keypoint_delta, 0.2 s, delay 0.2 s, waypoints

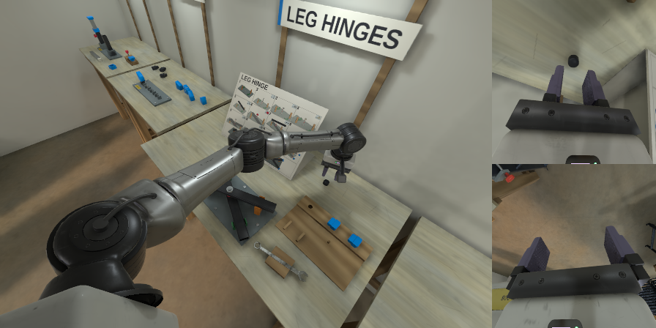R 264 387 -359, 0 100 0, 37 0 -93, 94. L 320 585 463, 0 100 -1, -90 0 43, 34. Base. Head 68 49. Camera 645, 0 75 66, 100 0 0

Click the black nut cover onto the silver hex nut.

R499501500500499500500500500 L502527502501501502501501502 B500500500 E499500
